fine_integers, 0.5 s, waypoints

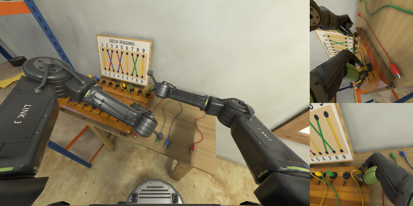R 646 39 86, 36 65 -67, 83 -55 -10, 2, tips 13 34 124, 16 57 126, 6 45 62, -10 43 56, -22 42 51. L 430 125 84, 22 71 -67, -95 30 0, 1, tips 14 -36 123, 16 -60 126, 7 -45 62, -10 -43 55, -22 -42 50. Base. Head 0 46. Camera 104 -1 526, 69 0 -72, 0 -100 0
64573,3889,8638,-22454,-11377,-9225,240,1290,3392,12435,1641,5723,12609,645,4541,6242,-1024,4295,5612,-2200,4215,5066,43047,12528,8411,-14147,19365,6292,115,1402,-3629,12311,1551,-5996,12554,666,-4493,6234,-1002,-4342,5543,-2184,-4198,5030,0,0,0,-5,8003

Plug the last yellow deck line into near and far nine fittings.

64582,3884,8722,-22512,-11372,-9285,317,1285,3160,12440,1650,5951,12625,639,4456,6300,-1059,4241,5598,-2161,4216,5054,43013,12515,8421,-14179,19470,6460,204,1397,-3405,12322,1545,-6235,12569,663,-4493,6222,-996,-4300,5547,-2144,-4189,5087,-5,3,-5,-12,8000
